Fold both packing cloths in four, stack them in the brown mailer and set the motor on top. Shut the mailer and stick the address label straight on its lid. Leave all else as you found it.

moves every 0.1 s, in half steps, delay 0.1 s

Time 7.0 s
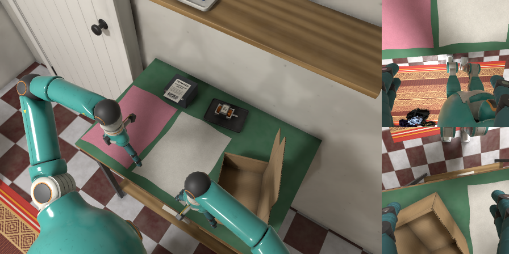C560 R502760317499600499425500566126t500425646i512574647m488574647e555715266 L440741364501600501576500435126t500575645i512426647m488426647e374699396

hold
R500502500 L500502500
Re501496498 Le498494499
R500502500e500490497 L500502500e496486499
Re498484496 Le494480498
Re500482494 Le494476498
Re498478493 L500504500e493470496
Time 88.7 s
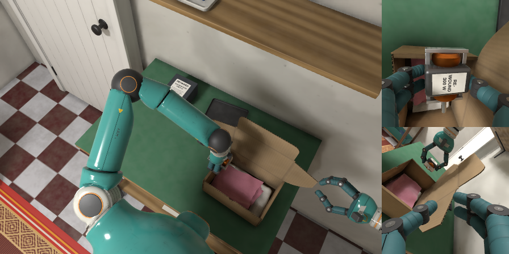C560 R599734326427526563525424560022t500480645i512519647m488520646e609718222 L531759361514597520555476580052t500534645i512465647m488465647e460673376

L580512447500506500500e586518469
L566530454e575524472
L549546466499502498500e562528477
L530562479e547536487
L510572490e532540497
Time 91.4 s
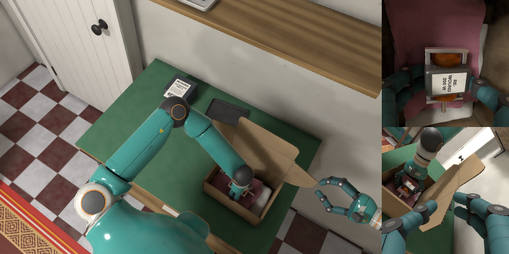C560 R599734326427526563525424560022t500480645i512519647m488520646e609718222 L547792350514597519557476578052t500534645i512465647m488465647e485694370

L497508500
L497494500
hold
hold
L500498500
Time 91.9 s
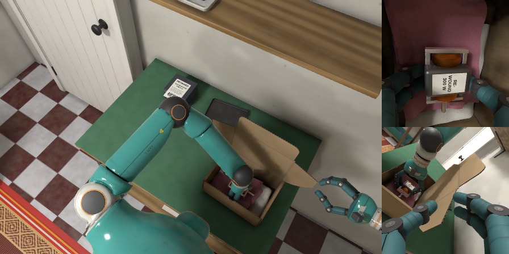C560 R599734326427526563525424560022t500480645i512519647m488520646e609718222 L547792350514597519557476578052t500534645i512465647m488465647e485694370

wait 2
Lt500485497i500513497m500513497
L500496500t500499500i500501500m500501500
L500486500t500501500i500499500m500499500
L499472498t500502500i500498500m500498500
L498448497t500503500i500496500m500496500
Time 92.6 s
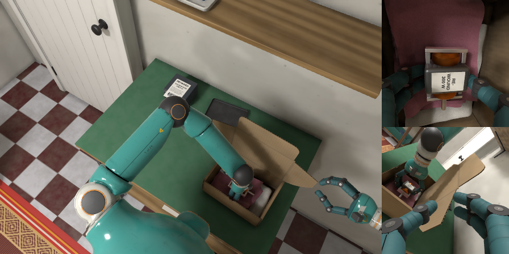C560 R599734326427526563525424560022t500480645i512519647m488520646e609718222 L547790350514597519557476578055t500537645i512464647m488464647e485693370

L495426493t500506500i500493500m500493500
L495410493t500506500i500495500
L492408496m500497500
L483410504502504496500m500499500e457442501
L469418515503508491500i500499500e436442510
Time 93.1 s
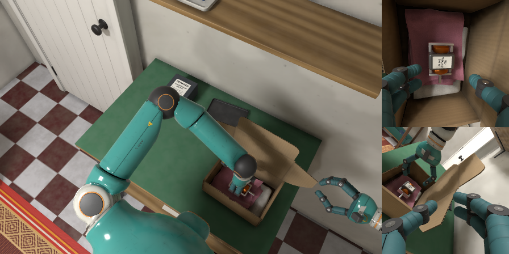C560 R599734326427526563525424560022t500480645i512519647m488520646e609718222 L545769349515597519557475578068t500543645i512458647m488458647e479682370

L444436532505516482500
L423460546507522475500
L413468553507526471500
L411472554508528470500
L415476557508526470500e325520522
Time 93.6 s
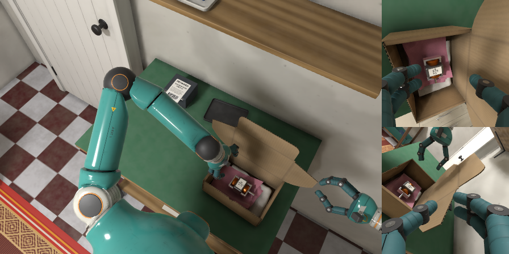C560 R599734326427526563525424560022t500480645i512519647m488520646e609718222 L528755360539590520564458565069t500544645i512458647m488458647e450672379

L419480562510526469500e321532502
L424488570513526469500e323546487
L429496576513524469500e333554470
L437502581514522468500e361554458
L446508579514520471500e394544457
